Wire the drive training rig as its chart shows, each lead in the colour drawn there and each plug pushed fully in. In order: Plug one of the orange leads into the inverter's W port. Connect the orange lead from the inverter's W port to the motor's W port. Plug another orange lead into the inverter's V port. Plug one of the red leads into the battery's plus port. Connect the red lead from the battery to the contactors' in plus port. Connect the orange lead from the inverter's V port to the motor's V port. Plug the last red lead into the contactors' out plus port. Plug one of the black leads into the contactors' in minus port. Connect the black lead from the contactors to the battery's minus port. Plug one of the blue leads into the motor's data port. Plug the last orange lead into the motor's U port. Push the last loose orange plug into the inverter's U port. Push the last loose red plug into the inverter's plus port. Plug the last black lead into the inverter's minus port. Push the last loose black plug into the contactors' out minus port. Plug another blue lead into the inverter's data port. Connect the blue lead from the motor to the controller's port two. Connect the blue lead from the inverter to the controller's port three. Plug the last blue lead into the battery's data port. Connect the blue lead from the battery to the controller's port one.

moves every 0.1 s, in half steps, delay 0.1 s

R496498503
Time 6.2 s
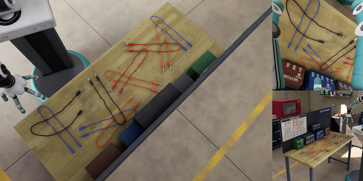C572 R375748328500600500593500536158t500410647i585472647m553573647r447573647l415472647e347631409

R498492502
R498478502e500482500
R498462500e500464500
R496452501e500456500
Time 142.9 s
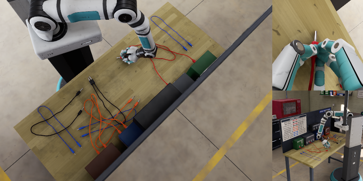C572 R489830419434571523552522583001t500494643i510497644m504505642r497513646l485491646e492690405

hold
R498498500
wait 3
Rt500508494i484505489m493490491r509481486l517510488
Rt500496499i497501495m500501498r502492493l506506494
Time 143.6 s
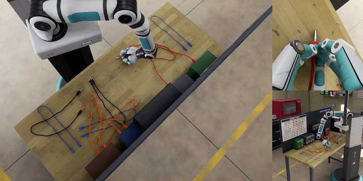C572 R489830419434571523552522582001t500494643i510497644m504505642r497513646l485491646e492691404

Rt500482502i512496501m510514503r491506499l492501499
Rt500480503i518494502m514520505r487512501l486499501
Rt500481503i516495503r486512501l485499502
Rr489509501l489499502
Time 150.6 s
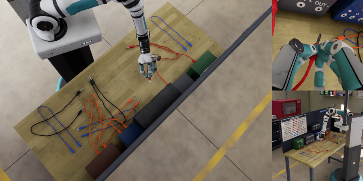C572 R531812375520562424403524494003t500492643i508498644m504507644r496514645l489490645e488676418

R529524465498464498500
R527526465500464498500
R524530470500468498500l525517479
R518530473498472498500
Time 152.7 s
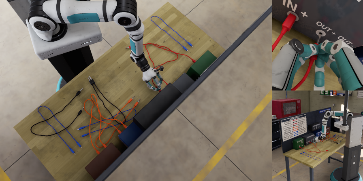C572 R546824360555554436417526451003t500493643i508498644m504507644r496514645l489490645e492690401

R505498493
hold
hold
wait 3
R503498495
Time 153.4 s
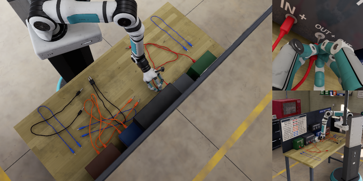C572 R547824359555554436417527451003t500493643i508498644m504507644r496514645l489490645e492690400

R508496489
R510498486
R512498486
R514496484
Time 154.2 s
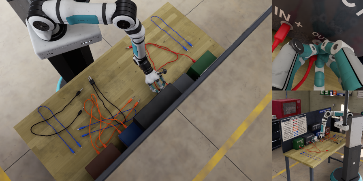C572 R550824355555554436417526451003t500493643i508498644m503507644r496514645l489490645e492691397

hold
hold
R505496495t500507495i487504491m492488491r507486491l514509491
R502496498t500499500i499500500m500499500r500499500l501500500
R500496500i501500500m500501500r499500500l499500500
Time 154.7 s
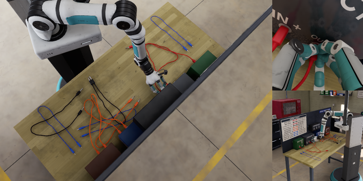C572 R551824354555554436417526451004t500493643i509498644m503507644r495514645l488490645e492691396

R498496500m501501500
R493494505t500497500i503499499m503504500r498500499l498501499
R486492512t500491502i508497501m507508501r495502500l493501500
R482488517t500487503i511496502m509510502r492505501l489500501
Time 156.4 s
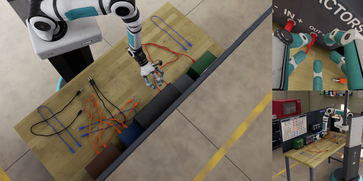C572 R542812364555554436417527451046t500469646i529491646m518525647r482526647l471490646e490678404

R477470506502516498500
R466464505502522498500
R454464501503528495500
R444468495505532495500
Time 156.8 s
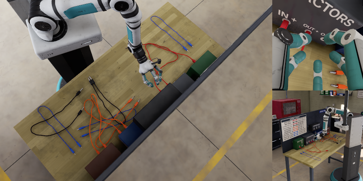C572 R538807365549553431413529460046t500469646i529491646m518525647r482526647l471490646e488673407

R440472489504536497500
R439478485504538497500
R439482485504536497500
R439484485504536497500
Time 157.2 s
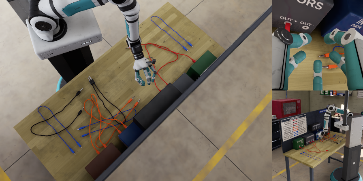C572 R524801362531555422407532485046t500469646i529491646m518525647r482526647l471490646e486666409

R441488483504538497500
R442490481504538497500
R444492480504536497500
R445494482504536497500
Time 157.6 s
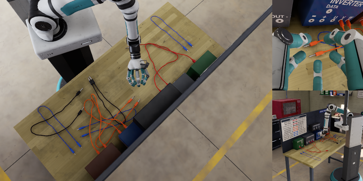C572 R511799359510557418407535512046t500469646i529491646m518525647r482526647l471490646e484663408

R447494482503538495500
R451494482503538495500
R451496482501536496500
R452498481501536496500
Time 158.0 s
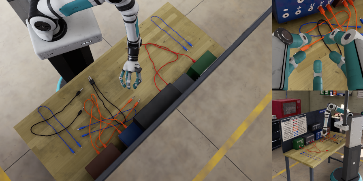C572 R499798355489559420415537539046t500469646i529491646m518525647r482526647l471490646e483661404

R452498481504536497500
R455498483504536497500
R457498483503538495500
R457498483503538495500
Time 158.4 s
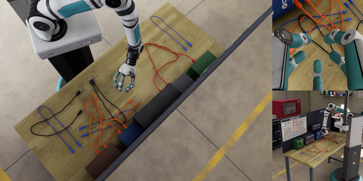C572 R488798351470561427430538561046t500469646i529491646m518525647r482526647l471490646e483660398

R457500485501536496500
R459500484501536496500
R461500484503536495500
R461500484503536493500
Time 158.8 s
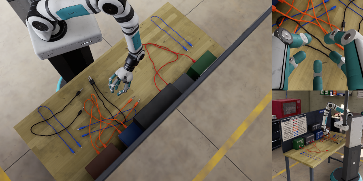C572 R479798348453564439452539579046t500469646i529491646m518525647r482526647l471490646e482659390

R461502484501536494500
R463502484501536496500
R463502486501536496500
R463502486501538496500
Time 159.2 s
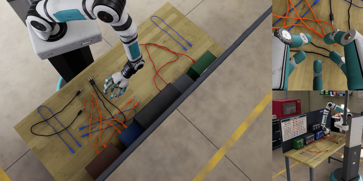C572 R471799344441567456477539589046t500469646i529491646m518525647r482526647l471490646e479659380

R465502485503538495500
R465502485503536495500
R465502485501536496500
R465502485501536496500
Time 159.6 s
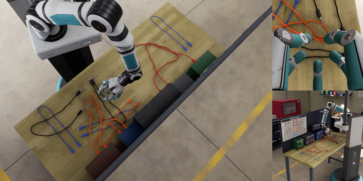C572 R463799341433570475505537593046t500469646i529491646m518525647r482526647l471490646e475659370

R466502487501536496500
R466504487501536496500
R468504487501536496500
R468504487501536496500
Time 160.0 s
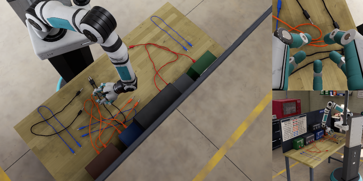C572 R456801339431572495531536588046t500469646i529491646m518525647r482526647l471490646e470659360

R468504487501536496500
R468504487501536496500
R468504487501536496500
R468504487501538496500
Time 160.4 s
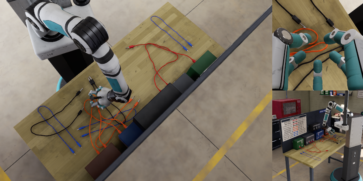C572 R449802336435575515556533576046t500469646i529491646m518525647r482526647l471490646e463660351

R470506489501538496500
R470506489501536496500
R468506489501536496500
R468506489501536496500
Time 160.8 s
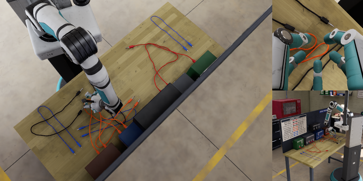C572 R443803333444576533576531557046t500469646i529491646m518525647r482526647l471490646e454661342

R470508489502536498500
R470508489502536498500
R470508489501536496500
R470508489499536496500
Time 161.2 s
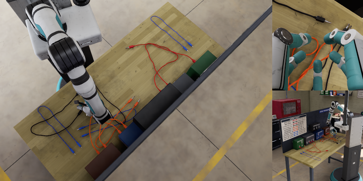C572 R437805331458577548590528534046t500469646i529491646m518525647r482526647l471490646e445663334

R470508491501536496500
R470508491501536496500
R470510491502536498500
R472512490502536498500
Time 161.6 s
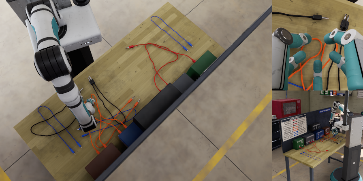C572 R432808329475577558596525508046t500469646i529491646m518525647r482526647l471490646e434664327

R472512490501536496500
R472512490503538495500
R472512492503538495500
R472514492502536498500
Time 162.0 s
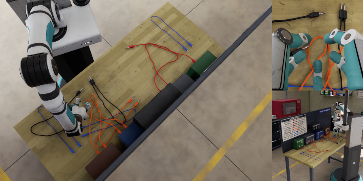C572 R427811326495576564595523481046t500469646i529491646m518525647r482526647l471490646e422668322

R475516494502536498500
R477518494503536495500
R477520494503536495500
R479522495503536495500
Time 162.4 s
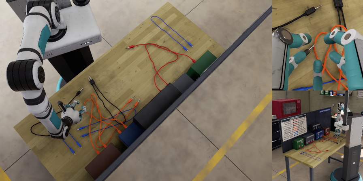C572 R422814324515575565587521455046t500469646i529491646m518525647r482526647l471490646e410672319

R483522495504534497500
R485524496504530497500
R490522500504524497500
R494518501504518497500
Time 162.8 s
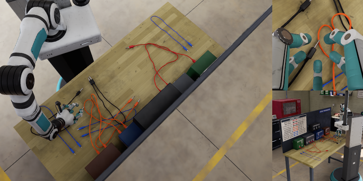C572 R418820323533572561573521435046t500469646i529491646m518525647r482526647l471490646e399678317

R498512500502512498500
hold
hold
hold
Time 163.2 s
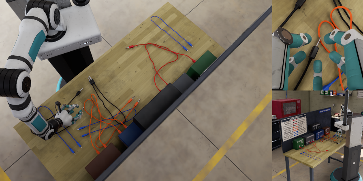C572 R418823323540571559567521429046t500469646i529491646m518525647r482526647l471490646e396681317

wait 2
R501498504
hold
R501498504
hold
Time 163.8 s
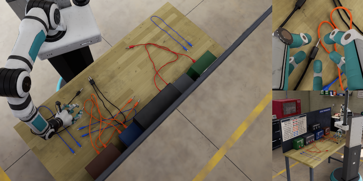C572 R418822323540571559567521429046t500469646i529491646m518525647r482526647l471490646e396681317

hold
R508506501500504500500
R516514501500506502500
R518520501500506502500
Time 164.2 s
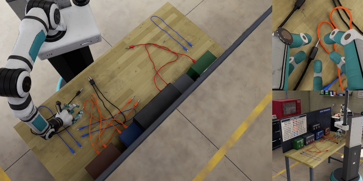C572 R419823323540571558566521428046t500469646i529491646m518525647r482526647l471490646e396681316

R514524502500504500500
R506524501500502500500
R502522502500502500500
R500518502
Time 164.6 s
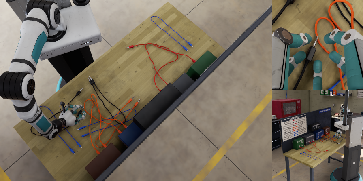C572 R422828323541571557564522427046t500469646i529491646m518525647r482526647l471490646e398686315

R498512502
R498506500
hold
Rr497500501l498501501
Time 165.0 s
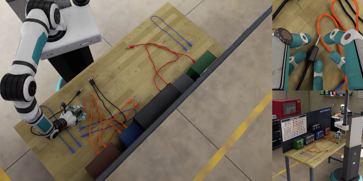C572 R422831323542571557564522426045t500469646i529491646m518525647r484525646l472489646e398689315

Rt500501500i499500500m499499500r498499501l499502501
Rt500504500i496501500m497496500r500496501l503503501
Rt500508500i492502500m495493500r503494500l506504500
Rt500510500i490503500m494491500r504492500l508504500
Rt500511500i489504500m493491500r506491500l510504500
Rt500511500i489504500m493490500r502497500l503501500
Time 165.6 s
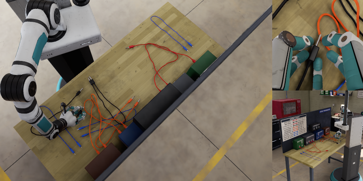C572 R422832323542571557564522426031t500477646i523492647m514519647r486519647l477492647e398689315

Rt500502499i498501498m498497498r501497498l503502498
Rt500504495i491503492m494492492r506489492l512506492
Rt500510491i482506486m489485485r512480485l522509485
Rt500516489i477507483m486481482r515475480l527512480
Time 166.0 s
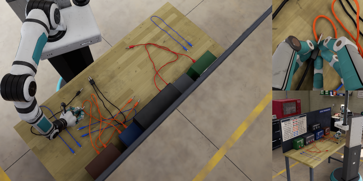C572 R422831323542571557564522426015t500485645i514496644m508511644r491517645l483492646e398689315

Rt500510493i485505489m491486488r510480485l520512485
Rt500511493i484506488m489485487r510479484l521514483
hold
hold
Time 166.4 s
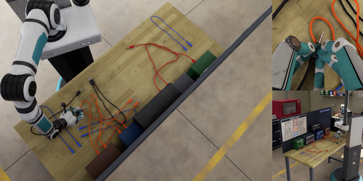C572 R422831323542571557564522426006t500490641i508497640m505508641r496513643l488490643e398689315

R501488504500502502500
R503478504499506504500
R505466503499510508500
R507458507500512512500
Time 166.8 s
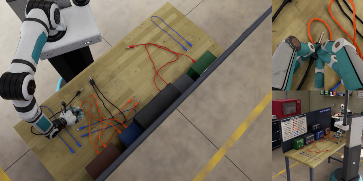C572 R422828323542572556561523424006t500490641i508497640m505508641r496513643l488490643e398686315

R516450514501516516500
R527444520501518518500
R539440526499518522500
R550440533498520527500
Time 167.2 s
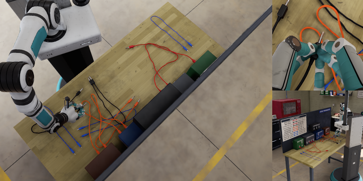C572 R427817326539577551547531417006t500490641i508497640m505508641r496513643l488490643e402672319

R561444539496520529500
R567448542493516530500
R574456545490514526500
R579460548488512524500
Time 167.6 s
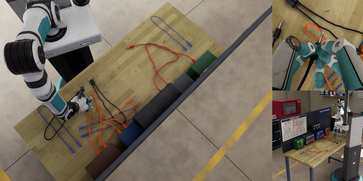C572 R441806334527587542528535410006t500490641i508497640m505508641r496513643l488490643e417654328

R581466550485510523500
R583470552483510519500
R585476551480510515500
R585478551478510512500
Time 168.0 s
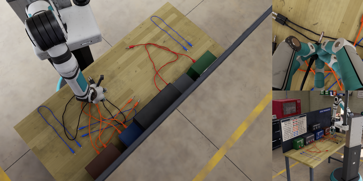C572 R459799345514595529515527405006t500490641i508497640m505508641r496514643l488490643e436642344

R585482553479512505500
R587486551478512501500
R587488551478514499500
R589492551479516495500
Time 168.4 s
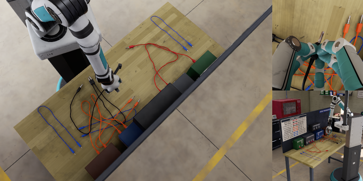C572 R479796355511599511505510401006t500490641i508497640m505508641r496514643l488490643e450636363

R589494549480518491500
R586496547482520491500
R586500545484522488500
R586502545485524484500
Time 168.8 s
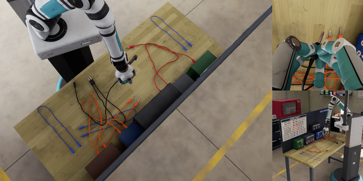C572 R499796366517598494491495401006t500490641i508497640m505508641r496513643l488490643e460636378

R584504543487524482500
R581508540489524480500
R579510538491526479500
R577512536491528479500
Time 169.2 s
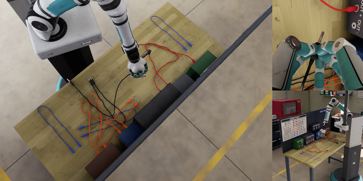C572 R518798375527594480471488405006t500490641i508497640m505508641r496513643l488490643e469641391

R574516533493528479500
R569520530494528477500
R565522526496528476500
R565522524496526476500
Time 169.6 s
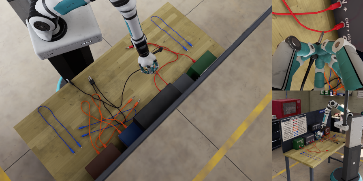C572 R535802381536588468449490415006t500490641i508497640m505508641r496513643l488490643e477650401

R562526521496526476500
R558530519498528476500
R555532516500528474500
R554534510500526474500
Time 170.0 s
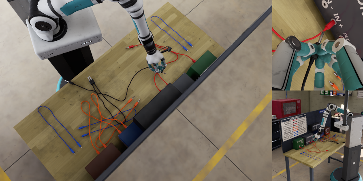C572 R549809386543580458431500428006t500490641i508497640m505508641r496513643l488490643e484662408

R549538504500526476500
R545542501500526476500
R538544496501524478500
R529542493501522480500
